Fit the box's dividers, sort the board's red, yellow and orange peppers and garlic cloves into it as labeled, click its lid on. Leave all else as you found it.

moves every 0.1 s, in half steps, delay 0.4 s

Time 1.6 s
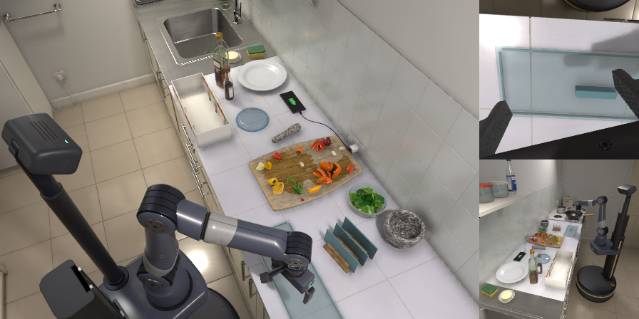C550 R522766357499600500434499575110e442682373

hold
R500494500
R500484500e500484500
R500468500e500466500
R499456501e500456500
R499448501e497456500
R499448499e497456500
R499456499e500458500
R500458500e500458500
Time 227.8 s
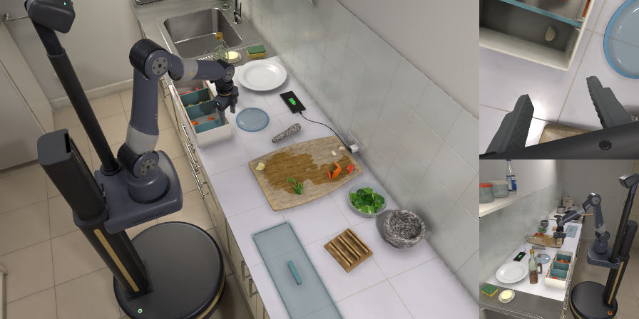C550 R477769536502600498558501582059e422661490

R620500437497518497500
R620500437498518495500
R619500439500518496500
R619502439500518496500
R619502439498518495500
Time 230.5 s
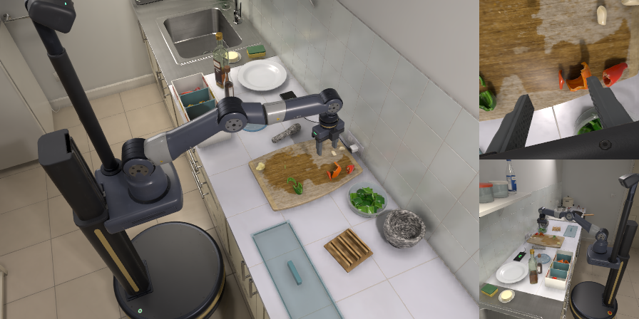C550 R568772489507599492589497546059e480710480

R511570470505520502496
R511574476504514502500
R506570485502506501496
R502556495
R500546496500500500496
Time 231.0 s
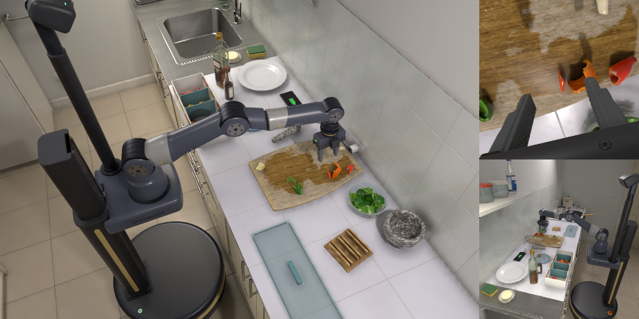C550 R570781486506600494593497537051e482713478

R502536496
R501528498500500500496
R498516499
R498504499500500500496
hold
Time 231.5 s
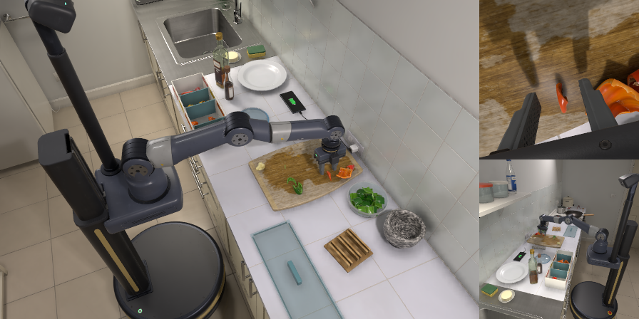C550 R571797483505600495594497533043e485723476

R498498499501500498496
hold
R498498499500500500496
R498498499
R498498499500500500496
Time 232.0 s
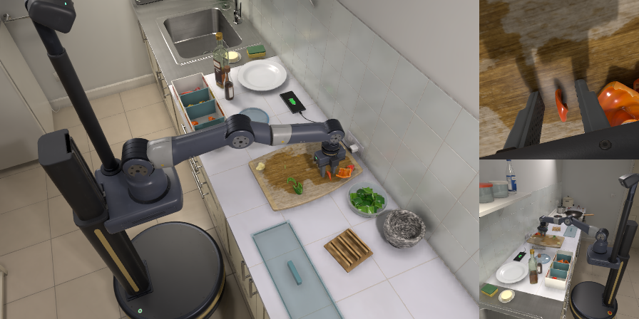C550 R572800482505600495594497533032e486726476

hold
R497498501500500500496
hold
R498498499500500500496
hold
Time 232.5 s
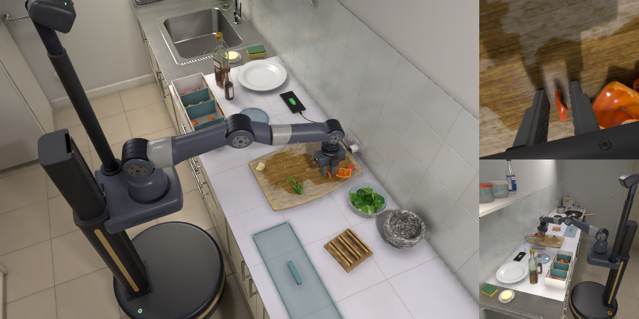C550 R572800482505600495594497533023e485725476

R496498498500500500496
hold
R498498499498500499497
hold
R498500499500500500497
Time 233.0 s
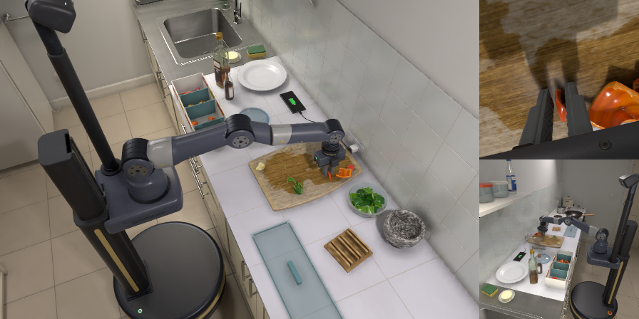C550 R572800483505600495594497533012e486726476

R498498499
R498496499
R497482501
R496464500
R495448502
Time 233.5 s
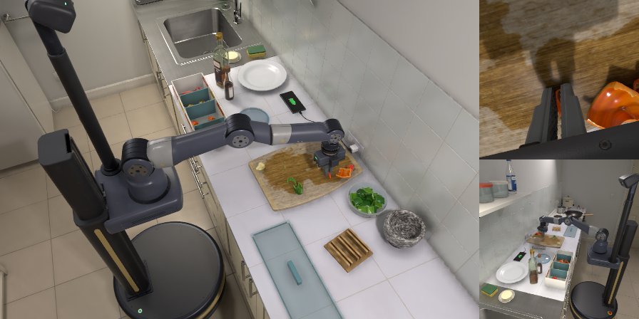C550 R572800483505600494594497533007e485725476

R492436503
R492426503
R490422502
R490436502
R490454502
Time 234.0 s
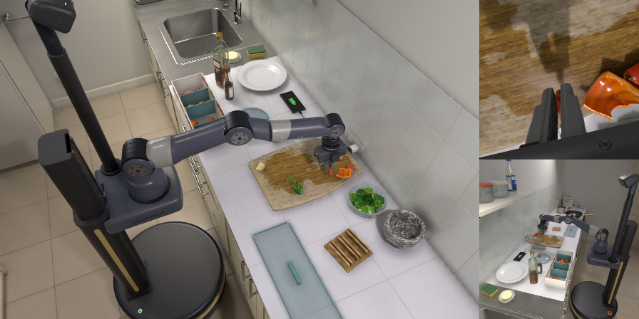C550 R571790483505600494594497533007e484720476

R494478499
hold
hold
R498498499
hold
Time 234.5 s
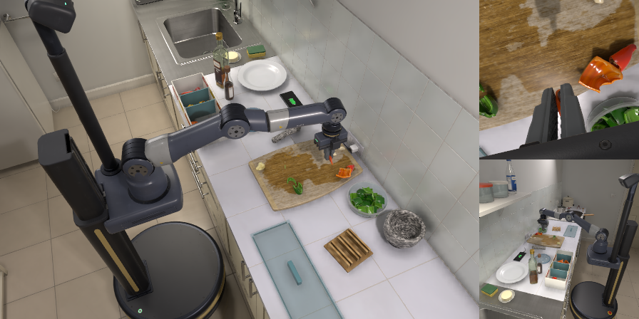C550 R570776484505600494594497533007e482714477

R495498502
R483498510
R464496521
R439492539502500501500
R416492552502498501500
R401492561
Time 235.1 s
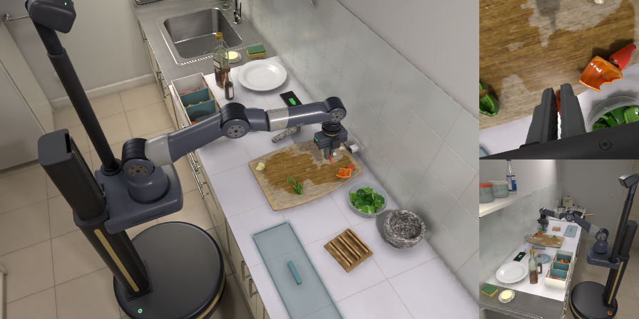C550 R569776484505600494594497533007e482714477

R394492567502498501500
R393492568
R391492568501500503500
R391494568501500503500
R394494567503498503500
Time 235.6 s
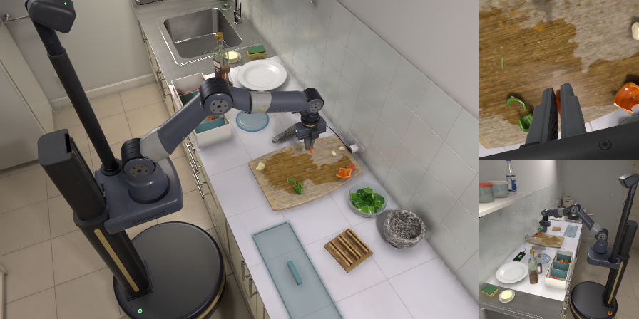C550 R549774497505600495594497534007e469691481

R391492568
R394492567
R390492570501498503500
R394494567503498503500
R393494568
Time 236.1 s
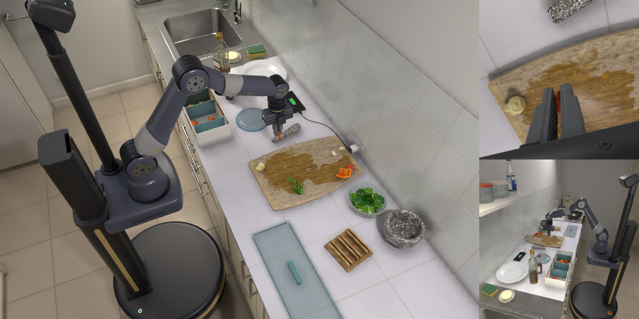C550 R521772516504600496594498534007e451674488

R391492568
R394492567503498503500
R393494569
R396496567
R396496567501500503500
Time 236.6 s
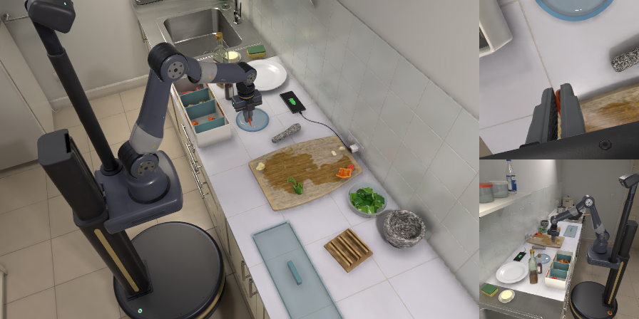C550 R492771535503600497594498535007e434666493

R393498568503498503500
R396504566503498503500
R403514562
R414526556503498503500
R439550539
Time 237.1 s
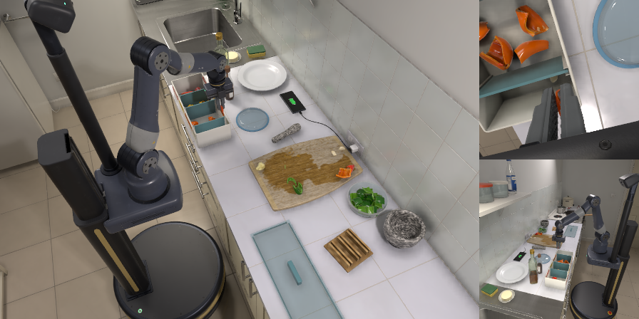C550 R463769554502600498593499536007e421663497

R469572521
R487588510
R496588505
R498578504
R498562504
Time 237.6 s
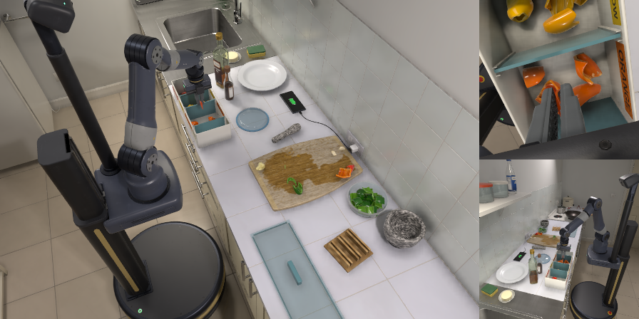C550 R441778568500600500593500538007e414665506

R498550504
R499538502
R498520499
hold
R500502496
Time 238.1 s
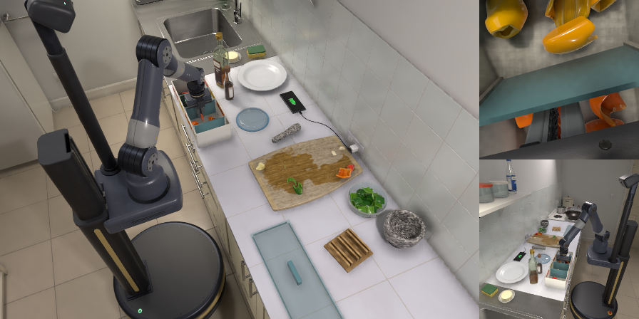C550 R440799570500600500593501538007e419674518

hold
R500502496500500500511
hold
hold
hold
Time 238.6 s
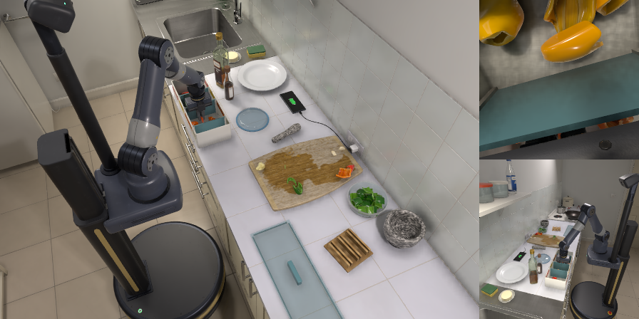C550 R440803571500600500593500538007e420676522

R501494498
R501476498
R499456497
R499436497
R499420497
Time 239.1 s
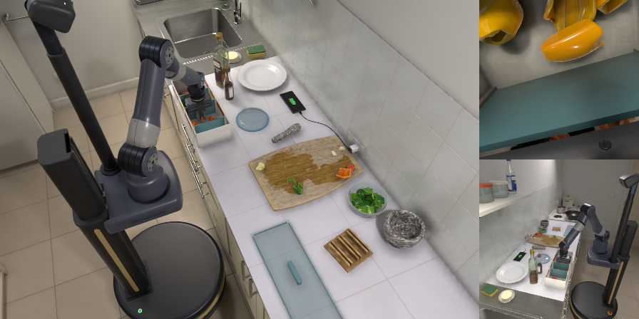C550 R440803570500600500593500538018e420676522

R502406495
R509400491500498500540
R525418478501486498540
R547442464501470498540
R572464447500454496540
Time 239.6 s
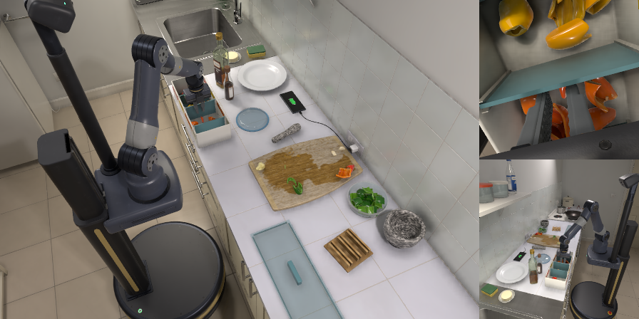C550 R440785570500600500593500538018e416668511

R591476433501446494537
R600484426501446494500
R604490424499446493500
R605496422499444493500
R605498422499444493500
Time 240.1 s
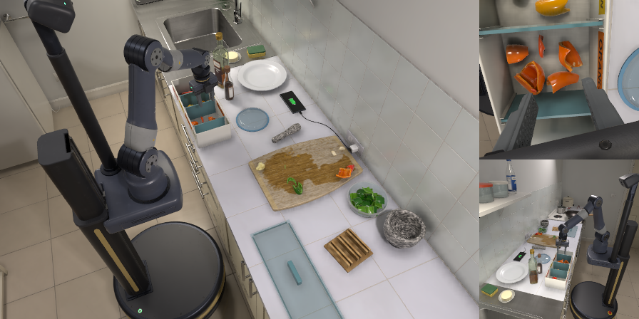C550 R455770559502600502576497565059e417662498

R607498421499446493500
R607498423497448492500
R605498422497448492500
R605500422497448492500
R607500421498448490500
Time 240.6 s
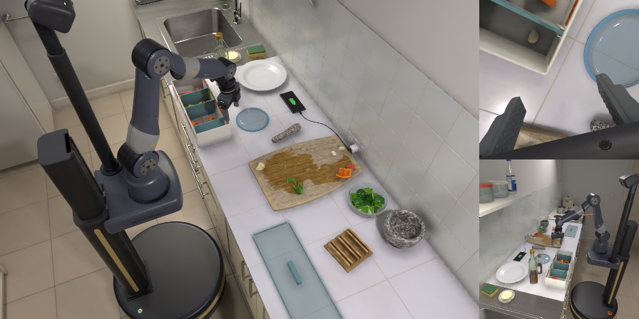C550 R480769541506600504539494592078e424661492

R607500423496448489500
R607500421495448491500
R607500423495450491500
R607498423495448491500
R604498424493446490500
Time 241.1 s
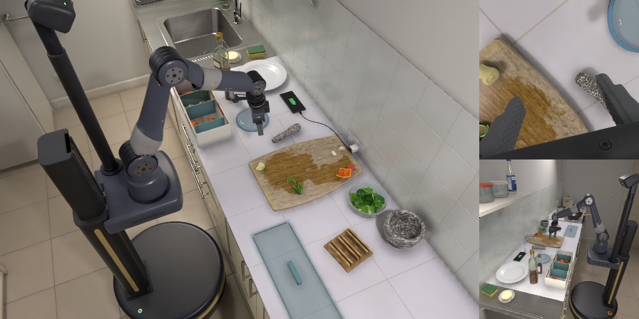C550 R509768520510599507491494599078e436665485

R604500424494446489500
R604502424494446489500
R604502424493450490500
R603504425493452490500
R592504431493454490500
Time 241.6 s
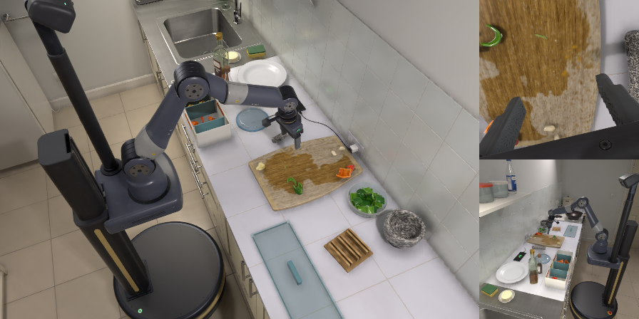C550 R538769499513599508444501583078e452673479

R579504441493456490500
R558502458495466491500
R539502471498478495500
R519500482500488496500
R504500495499496497500
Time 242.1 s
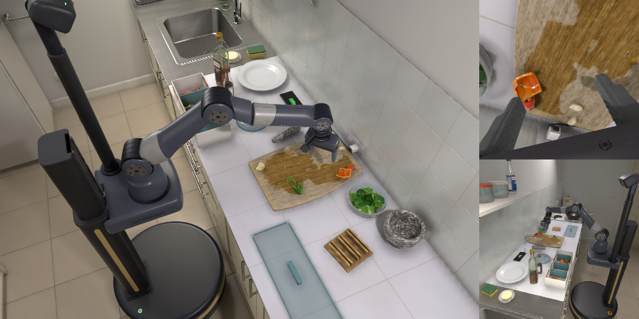C550 R565770479517598510413510549078e471691470

hold
hold
R499500502501508498496
R501502503503516499500
R504504506503522499496
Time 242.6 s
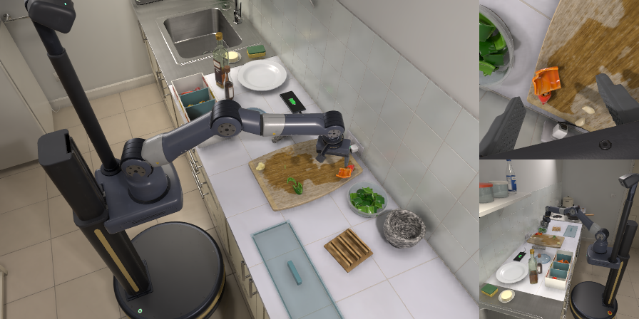C550 R572771474519598511407513535078e477701466

R504506506503528497496
R505508509504534495500
R506508507506536496496
R506508507505536498500
R504508506505536498496
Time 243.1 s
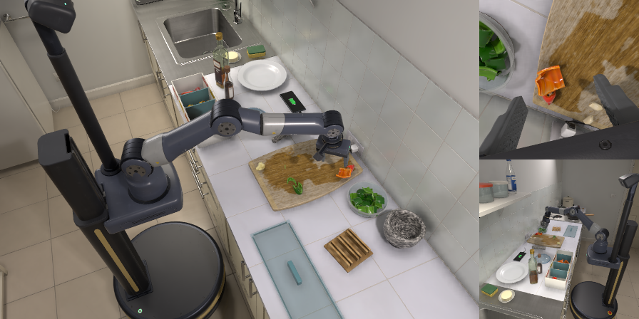C550 R573772475521597510413514547070e477701467

R503508508503536497500
R505508509504538495500
R506508507506536496500
R504508506505536498500
R504508506503536497500
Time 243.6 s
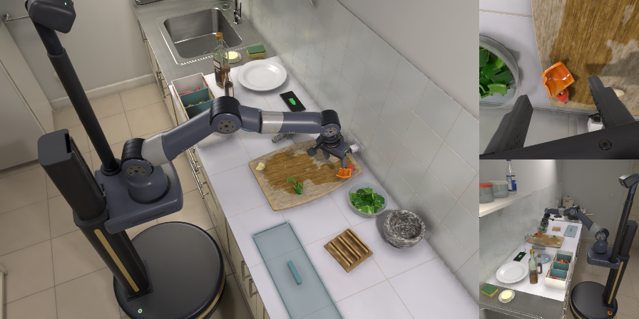C550 R575775477526596506434513574062e476700469

R506508507504536495497
R504508506506536496500
R503508508505536498500
R504508506503536497500
R504508506504536495500
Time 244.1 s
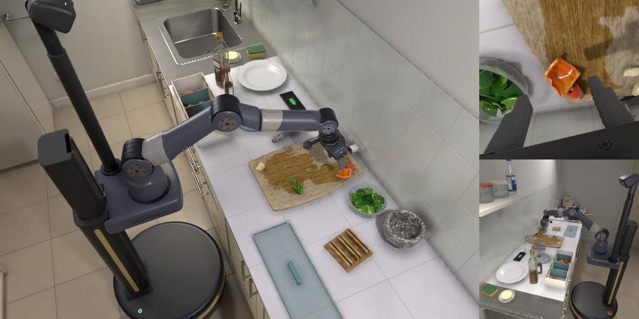C550 R577778479531595500467511594059e476701473

R504508506506536496500
R503508508505536498500
R504510506505536498500
R505508504503536497500
R503510503503536497500
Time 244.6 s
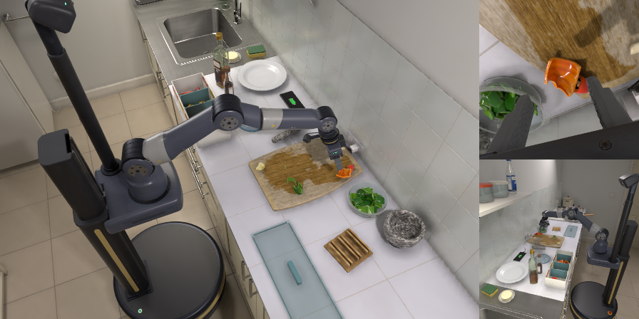C550 R579780481532594493501507600059e478703475

R503510503504536495500
R503508503506536496500
R502512501505532498500
R511532500503520499500
R516552498
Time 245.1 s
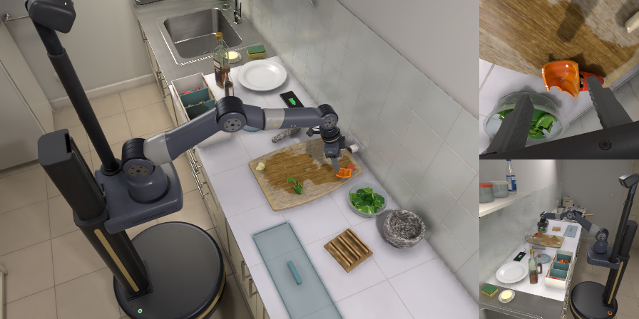C550 R580783483531594486535503594059e480708478

R518552495
R513540490501500498500
R510534491
R507528494
R503516497
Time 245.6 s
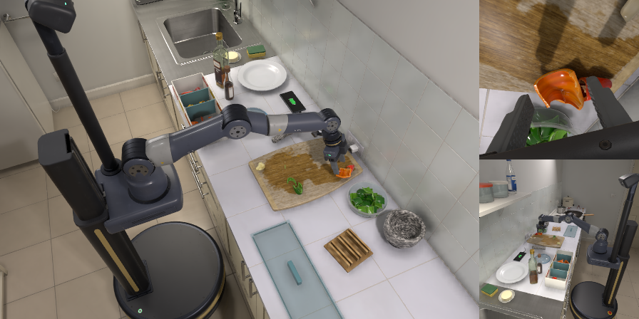C550 R583793483529594483549500587059e484721480

R501504498
hold
R498498499500500500496
hold
R498498499500500500496
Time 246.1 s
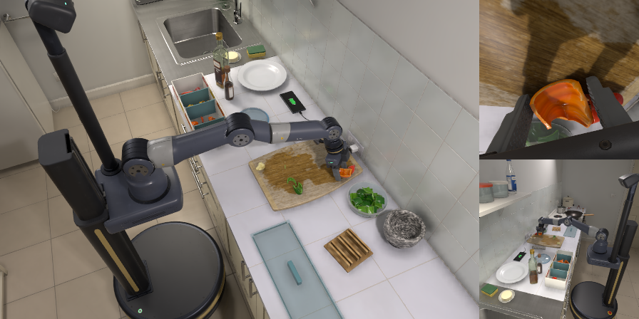C550 R585799481530594483550500587059e485727479

R498500499500500500496
hold
R497498501500500500496
hold
R498496499500500500496
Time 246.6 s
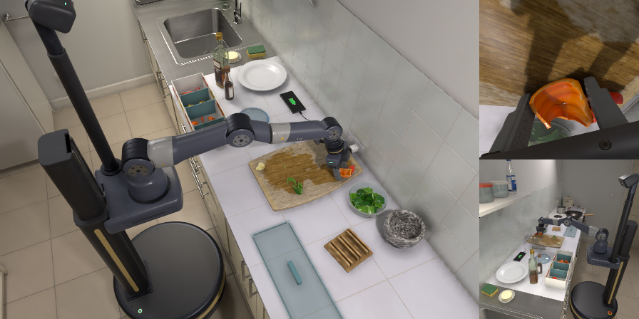C550 R586799481529594483550500587051e486728479

hold
R496498498500500500496
R496496498
R496482500500500500506
R492464503
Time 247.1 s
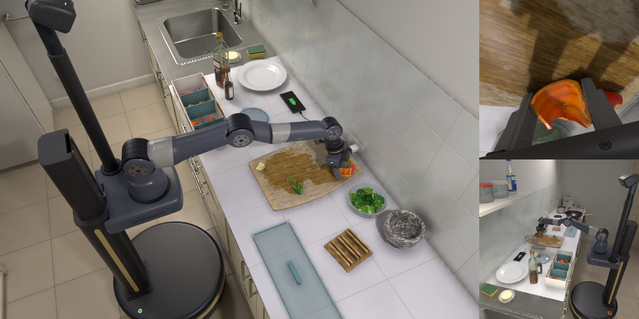C550 R586799481529594483550500587048e486728479

R483446508
R475436513500500500506
R470428513
R470422513
R475436511500500500500
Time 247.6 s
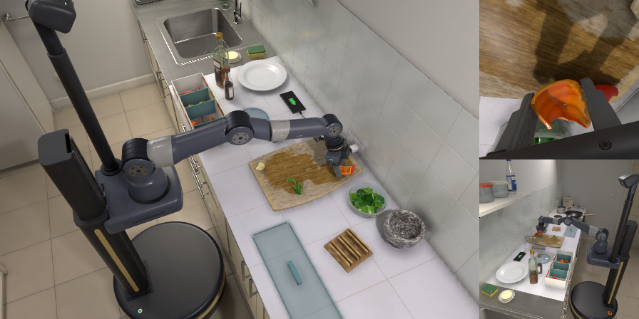C550 R585794482529594483550500587047e485725479

R482454507
R490476502
hold
hold
hold
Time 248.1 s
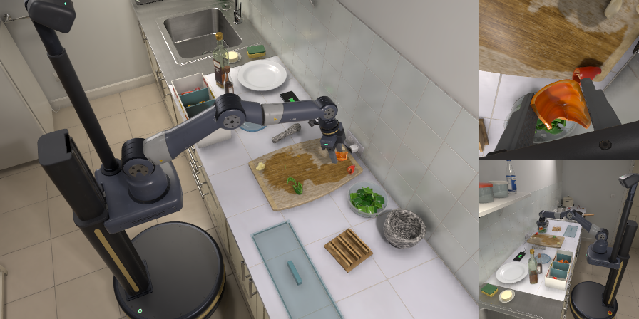C550 R578777485530594483549500587047e479707480

R498498499
R489498506500502500500
R471498516502504501500
R448496529504506502500
R422496542507510503500
R403496555507512503500
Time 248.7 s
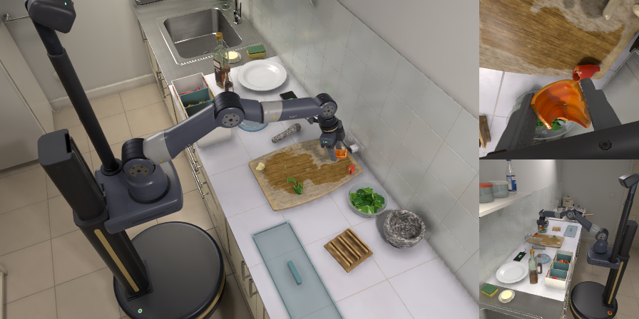C550 R578775486529594483549500587047e478705481

R389496562507514505500
R386496565508514506500
R386496565508514506500
R386496565508516506500
R386496565508516506500
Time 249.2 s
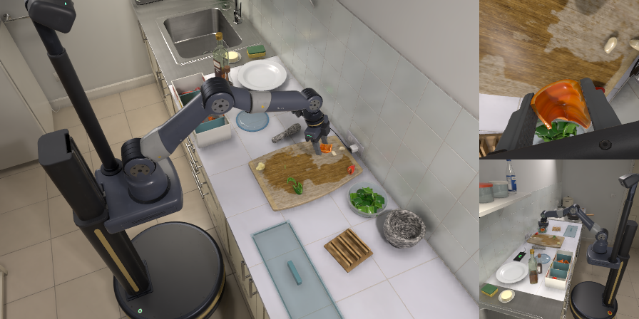C550 R562774495527595485556497583047e468690484

R387496563508514508500
R387496563508514508500
R385498567508516508500
R385498567508516508500
R388496564508514508500
